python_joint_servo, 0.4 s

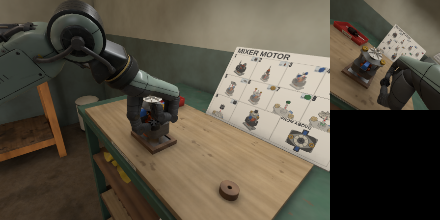R joints 6 7 108 16 -77 -25, 618 22 117, 9 1 -100, 93 35 9, 10, tips 23 35 129, 24 76 130, 8 52 79, -13 49 70. Torso joints 726. Camera 524 -346 350, 27 86 -43, 96 -29 2
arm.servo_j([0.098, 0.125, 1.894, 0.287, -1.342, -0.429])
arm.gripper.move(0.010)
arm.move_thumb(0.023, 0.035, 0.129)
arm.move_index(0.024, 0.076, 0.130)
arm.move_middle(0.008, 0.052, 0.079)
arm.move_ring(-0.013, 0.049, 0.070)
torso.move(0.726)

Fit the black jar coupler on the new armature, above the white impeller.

arm.servo_j([-0.054, 0.260, 1.956, 0.185, -1.566, -0.249])
arm.gripper.move(0.000)
arm.move_thumb(0.022, 0.041, 0.126)
arm.move_index(0.025, 0.069, 0.128)
arm.move_middle(0.008, 0.053, 0.077)
arm.move_ring(-0.013, 0.052, 0.067)
